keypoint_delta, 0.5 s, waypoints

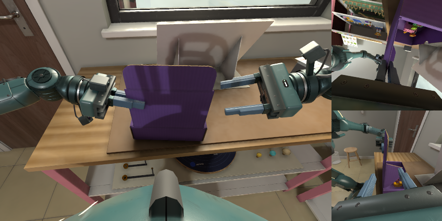R 146 228 265, -95 30 12, 2 -32 95, 62. L -64 252 275, 97 25 -1, 2 0 100, 8. Base. Head 0 46. Camera 428, 0 72 70, 100 0 0

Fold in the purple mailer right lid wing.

R442467453504518532502476511 L500503501499503489499503504 B500500500 E501499
